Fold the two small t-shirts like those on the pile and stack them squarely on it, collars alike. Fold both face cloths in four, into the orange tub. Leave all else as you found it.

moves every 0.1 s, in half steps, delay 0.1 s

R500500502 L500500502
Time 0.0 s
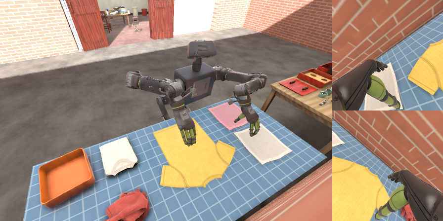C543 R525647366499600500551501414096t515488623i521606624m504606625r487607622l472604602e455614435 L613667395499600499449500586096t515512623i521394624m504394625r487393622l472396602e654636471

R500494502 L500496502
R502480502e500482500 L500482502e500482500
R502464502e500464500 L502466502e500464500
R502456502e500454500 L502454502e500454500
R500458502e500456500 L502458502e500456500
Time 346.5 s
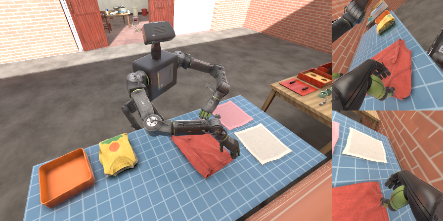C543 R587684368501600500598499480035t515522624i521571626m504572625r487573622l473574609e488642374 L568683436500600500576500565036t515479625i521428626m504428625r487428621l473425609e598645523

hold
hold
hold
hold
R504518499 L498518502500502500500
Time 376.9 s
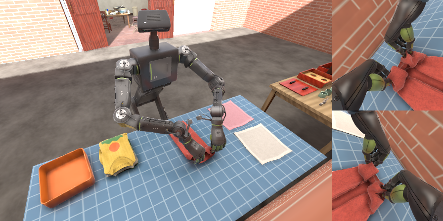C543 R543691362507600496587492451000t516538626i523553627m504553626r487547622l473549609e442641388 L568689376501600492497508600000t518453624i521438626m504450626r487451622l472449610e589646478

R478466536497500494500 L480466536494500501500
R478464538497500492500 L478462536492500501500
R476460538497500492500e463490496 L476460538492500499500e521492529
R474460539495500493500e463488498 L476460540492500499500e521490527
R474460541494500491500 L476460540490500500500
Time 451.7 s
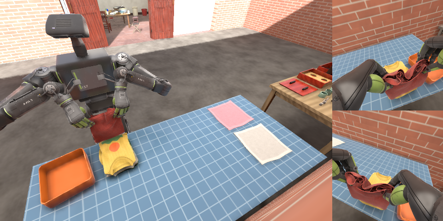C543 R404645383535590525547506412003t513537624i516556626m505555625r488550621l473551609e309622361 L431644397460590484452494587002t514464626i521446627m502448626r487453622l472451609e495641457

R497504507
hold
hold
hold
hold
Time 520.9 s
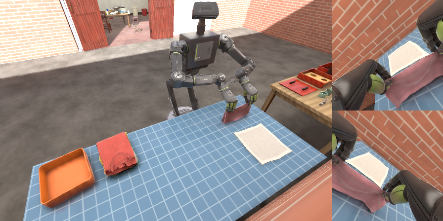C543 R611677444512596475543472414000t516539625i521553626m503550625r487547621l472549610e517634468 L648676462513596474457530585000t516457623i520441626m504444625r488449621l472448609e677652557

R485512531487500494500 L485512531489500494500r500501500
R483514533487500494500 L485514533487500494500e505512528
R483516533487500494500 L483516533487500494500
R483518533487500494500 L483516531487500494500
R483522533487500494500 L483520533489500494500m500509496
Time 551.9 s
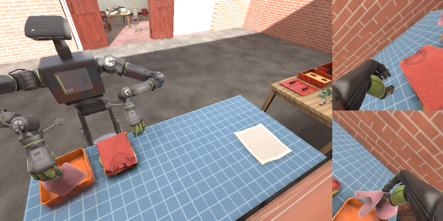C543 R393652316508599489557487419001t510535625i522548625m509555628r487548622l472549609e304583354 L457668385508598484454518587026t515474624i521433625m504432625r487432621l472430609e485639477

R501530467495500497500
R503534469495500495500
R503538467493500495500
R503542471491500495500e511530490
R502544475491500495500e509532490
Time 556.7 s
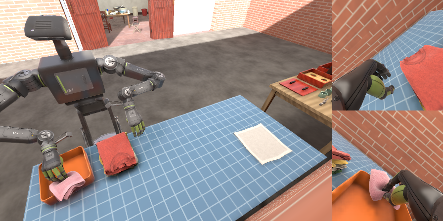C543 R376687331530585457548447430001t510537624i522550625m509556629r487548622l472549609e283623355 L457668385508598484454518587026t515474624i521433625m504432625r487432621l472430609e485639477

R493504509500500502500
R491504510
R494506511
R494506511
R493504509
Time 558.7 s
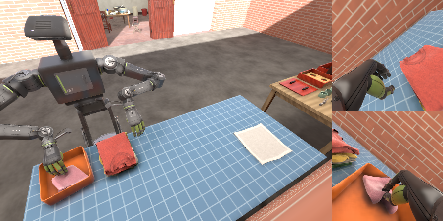C543 R369692341527588461550453428001t510537624i522549625m509556629r487548622l472549609e279625357 L456668385508598484454518587026t515474624i521433625m504432625r487432621l472430609e485639477

R495508509505500503500
R495508509505500503500
R495506507505500503500
R493508507505500503500
R495508507505500503500
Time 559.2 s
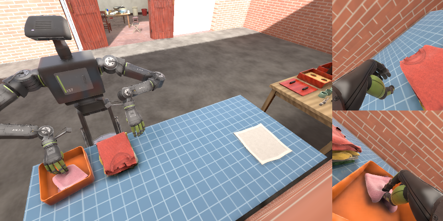C543 R368693343525590464552457426001t510537624i522549625m509556629r487548622l472549609e278625357 L457668385508598484454518587026t515474624i521433625m504432625r487432621l472430609e485639477

R495508507507500503500
R497508507507500505500e505490495
R497508505507500505500
R499508504505500503500
R498506502505500503500
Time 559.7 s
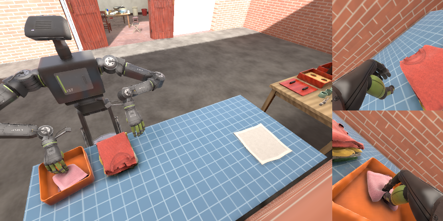C543 R367695344521593470553463424001t510537624i522549625m509556629r487548622l472549609e279624356 L457668385508598484454518587026t515474624i521433625m504432625r487432621l472430609e485639477

R498506502505500503500
hold
hold
hold
Rt508530487i497484493m496485492r500501500l500501500
R498502502502500502500t506515494i498497498m496495495r500508500l499507501
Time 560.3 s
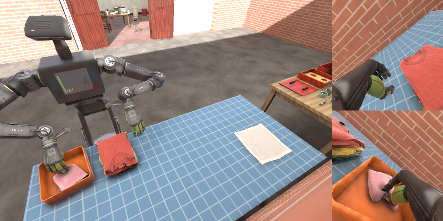C543 R366696345520594472554465423001t510536624i522549625m508556629r487548622l472549609e279623356 L456668385508598484454518587026t515474624i521433625m504432625r487432621l472430609e485639477

Rt505497499i499511500m497507496r500515500l499516501
R498502502502500502500t506491500i500513500m499512499r500517500l500517500
R498502502502500502500t507490501i500517499m499510498r500511500
R498502502502500502500t504491501i500513499r500506500l501506499
R498502502502500502500t501497500i500505500m500501499r500502500
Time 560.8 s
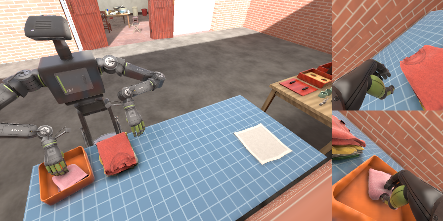C543 R366697345518595474554468422025t516527624i521567625m504567625r487566622l472568609e279623356 L456668385508598484454518587026t515474624i521433625m504432625r487432621l472430609e485639477

R498502502502500502500t499500500m500499500
R499496504
R495490507502500502500t499502500i500501500m500500499r500496500l500497500
R493488507t500507499i500498500m500499500r500495500l500495500
R495486507502500502500t500501500i500499500m500500501r500501500l500501500
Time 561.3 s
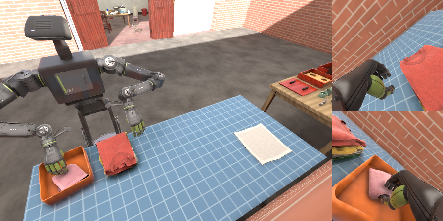C543 R365695346517596476555470422023t515529624i521567625m504566625r487564622l472566609e278621356 L456668385508598484454518587026t515474624i521433625m504432625r487432621l472430609e485639477

R497476505505500503500t500499500
R500466502507500505500e496470499
R500462502507500505500m500500499e496466499
R500466500507500505500t500499500e496466499
R500480500
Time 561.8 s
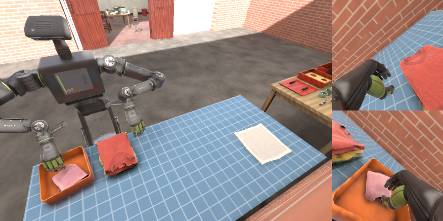C543 R365686347513597481556477420023t515528624i521566625m504566625r487567622l472569609e277614356 L457668385508598484454518587026t515474624i521433625m504432625r487432621l472430609e485639477

hold
hold
R500478488507500503500
R502454473512500508500
R504442461516500512500
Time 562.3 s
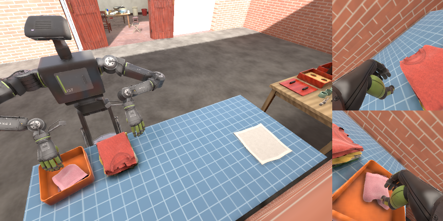C543 R365681344510598486556483419024t515527624i521566625m504566625r487567622l472569609e276609357 L456668385508598484454518587026t515474624i521433625m504432625r487432621l472430609e485639477

R505442455518500513500e509436503
R505448446520500513500
R506456438523500514500
R509464432523500514500
R509472430523500514500
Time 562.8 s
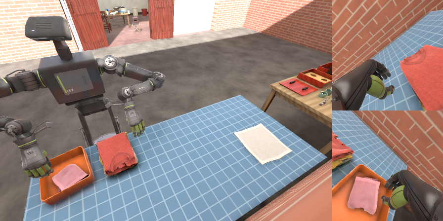C543 R366668329497600505557506418024t515527624i521566625m504566625r487567622l472569609e281595356 L456668385508598484454518587026t515474624i521433625m504432625r487432621l472430609e485639476

R507480432521500515500
R507488442518498511500e546484486
R505496467511498506500e529492491
R500498490
hold
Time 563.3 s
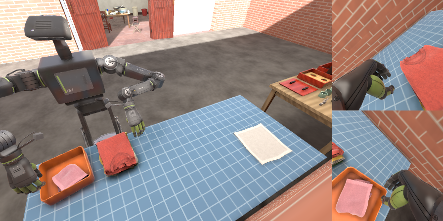C543 R368664317488598518557522420024t515527624i521566625m504566625r487567622l472569609e290592354 L457668385508598484454518587026t515474624i521433625m504432625r487432621l472430609e485639476

hold
hold
hold
R509508519495498497500t500496500i500505500m500505500r500504500l500504500
R520514535493496495500
R528520544493492493500t500496500
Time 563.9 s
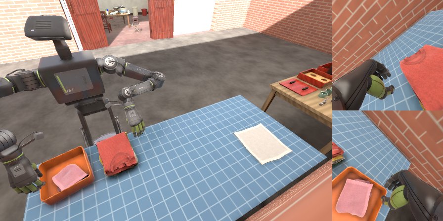C543 R369665319489598515558519420028t515525624i521569625m504569625r487569622l472571609e289592354 L456668385508598484454518587026t515474624i521433625m504432625r487432621l472430609e485639477

R530526546493490493500i500501500
R530532546492490491500
R528536546494490491500
R528540544494488491500
R527542542494488491500
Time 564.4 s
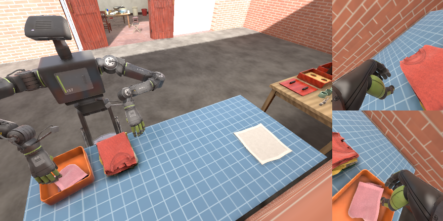C543 R377673331495600509566510425033t515523624i521571625m504571625r487571622l472573609e292597352 L457668385508598484454518587026t515474624i521433625m504432625r487432621l472430609e485639477

R524544536496488490500e511526492
R524544533496488490500e511526492
R521546527499488492500
R516548524499488494500
R513546516501488494500
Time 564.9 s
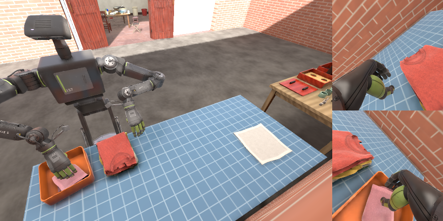C543 R384685340502600506574502433033t515523624i521571625m504571625r487571622l472573609e295605350 L457668385508598484454518587026t515474624i521433625m504432625r487432621l472430609e485638477

R510540512501490494500
R505524507
R501508504500498498500
hold
hold
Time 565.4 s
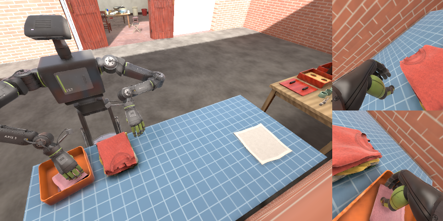C543 R386692342505600507578500438033t515523624i521571625m504571625r487571622l472573609e295610350 L457668385508598484454518587026t515474624i521433625m504432625r487432621l472430609e485638477

R498502500
R498506502
R498510502
R500510502498498500500
R501512504
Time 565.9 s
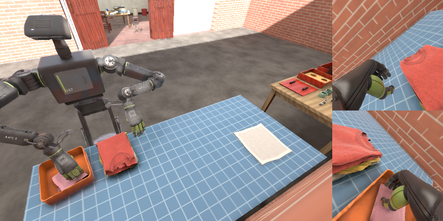C543 R386693342505600506579500438033t515523624i521571625m504571625r487571622l472573609e296611350 L457668385508598484454518587026t515474624i521433625m504432625r487432621l472430609e485638477

R499512504500498500500
R498512502500498500500
R498512502500496500500
R499512504
R498512502498498502500
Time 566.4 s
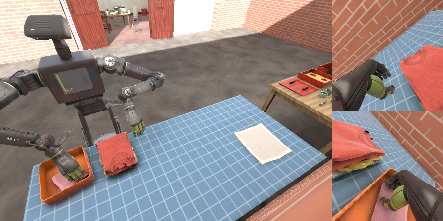C543 R386696343505600506580500440033t515523624i521571625m504571625r487571622l472573609e296613350 L457668385508598484454518587026t515474624i521433625m504432625r487432621l472430609e485638477

R498512502
R499514504500498500500
R499512504500498500500
R500510502e508502499
R500508502500498500500e508500499
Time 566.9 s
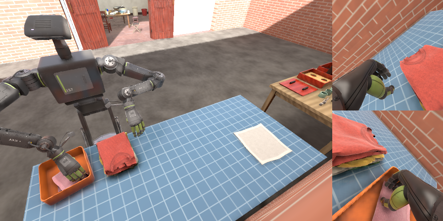C543 R386699343504600506581500442033t515523624i521571625m504571625r487571622l472573609e297614350 L457668385508598484454518587026t515474624i521433625m504432625r487432621l472430609e485638477

Re502500500
hold
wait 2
R498504500
R498508500
R498510500
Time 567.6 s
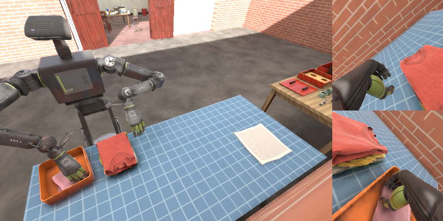C543 R386700343504600506582500442033t515523624i521571625m504571625r487571622l472573609e297614350 L457668385508598484454518587026t515474624i521433625m504432625r487432621l472430609e485639477

R498510502
R498510502
Rr500501500
hold
R496506501
Ri500502501
R496508501
hold
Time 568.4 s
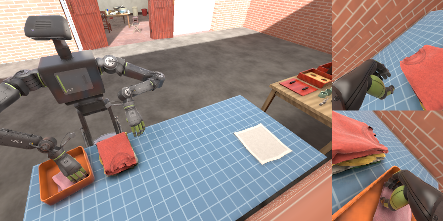C543 R386701343505600506582499442033t515523624i521571626m504571625r487572622l472573609e297615350 L457668385508598484454518587026t515474624i521433625m504432625r487432621l472430609e485639477

Rt500499501
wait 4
Rt500499500m500499501
Rt500506500i500494500m500496501r500495500l501495500
R498506500
Rt500507500i500493500m500494500r500495500l500495500
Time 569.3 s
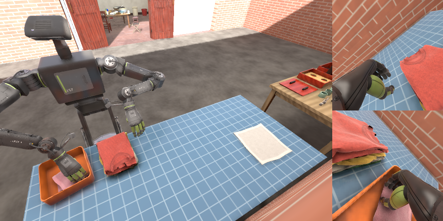C543 R386701343504600506582500442028t515525625i521568626m504569626r487569622l472570609e297615350 L457668385508598484454518587026t515474624i521433625m504432625r487432621l472430609e485639477

R498506502t500506499i500493499m500494499r500495500l500495500
Rt500506499i500493499m500494499r500495500l500495500
R498506502500500500500t500506500i500493500m500495500r500495500l500495500
R498508502i500495500m500496500r500495500l500495500
Rt500505500i500494500m500496501r500495500l500495500
